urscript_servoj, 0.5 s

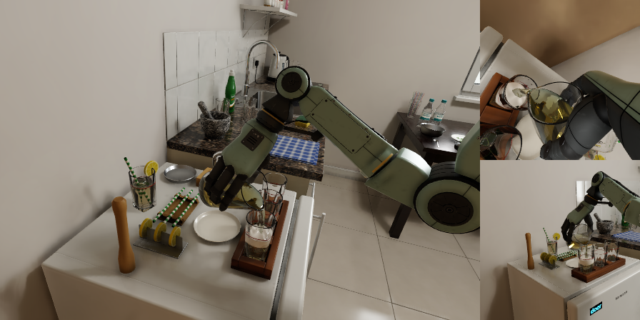R joints 20 6 111 27 -98 -89, 541 -83 168, 25 -28 -93, 36 92 -18, 90, tips 20 5 149, 27 115 151, 6 112 150, -16 111 146. Torso joints 825. Camera 407 459 527, 22 -87 -45, -95 -29 9
servoj([0.3522, 0.1022, 1.9396, 0.4777, -1.7083, -1.5451])
rq_move(56)
set_thumb([0.020, 0.005, 0.149])
set_index([0.027, 0.115, 0.151])
set_middle([0.006, 0.112, 0.150])
set_ring([-0.016, 0.111, 0.146])
set_torso([0.825])

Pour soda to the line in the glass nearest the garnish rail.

servoj([0.3539, 0.0787, 1.9724, 0.4779, -1.6823, -1.5597])
rq_move(89)
set_thumb([0.021, 0.042, 0.145])
set_index([0.028, 0.104, 0.153])
set_middle([0.004, 0.099, 0.150])
